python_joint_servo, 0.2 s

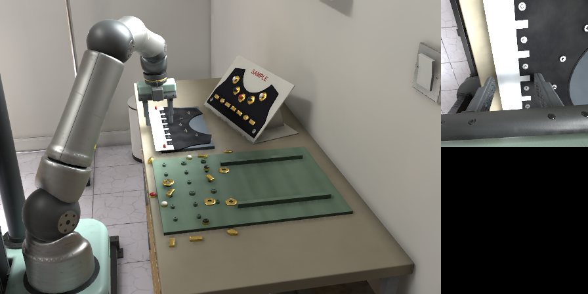R joints -42 30 29 87 -17 67 -16, 307 483 31, 3 -1 -100, 100 0 3, 58. Torso joints 320. Camera 213 -959 671, 17 87 -45, 98 -19 0
arm.servo_j([-0.726, 0.523, 0.501, 1.522, -0.296, 1.169, -0.279])
arm.gripper.move(0.058)
torso.move(0.320)

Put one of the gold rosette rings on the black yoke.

arm.servo_j([-0.694, 0.488, 0.508, 1.498, -0.276, 1.222, -0.319])
arm.gripper.move(0.036)
